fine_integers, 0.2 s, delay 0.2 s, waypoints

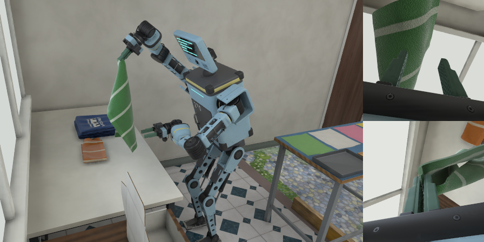R 607 -26 1424, 69 2 -73, -65 -42 -63, 4. L 495 30 990, 100 0 -9, 0 100 -1, 50. Base. Camera 986 1505 1769, -40 -82 -40, -91 42 6
60717,-2627,142448,-21918,13784,-8512,424,49503,3026,99011,-96,16593,-45,5018,0,0,0

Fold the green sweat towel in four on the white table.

60545,-2641,142174,-21200,14873,-7729,0,49303,3025,98911,-97,16592,-47,5019,57,-50,6
